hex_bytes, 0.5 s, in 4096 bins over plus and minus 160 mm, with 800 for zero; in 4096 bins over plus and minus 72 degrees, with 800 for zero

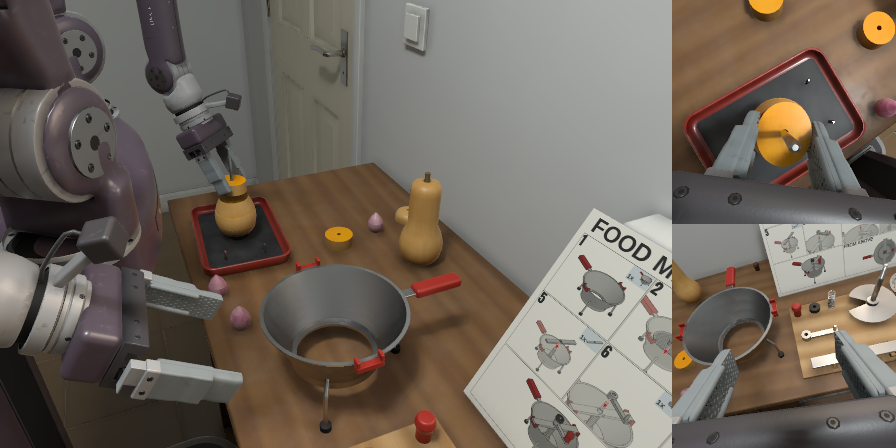R -113 340 343, 78 55 31, 34 5 -94, 94. L -204 444 878, 43 89 -16, -35 1 -93, 47. Base. Camera 574, 0 52 85, 100 0 0

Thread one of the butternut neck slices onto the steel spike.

8008008008008008000007BB7FF8837EF7FD805827800800800
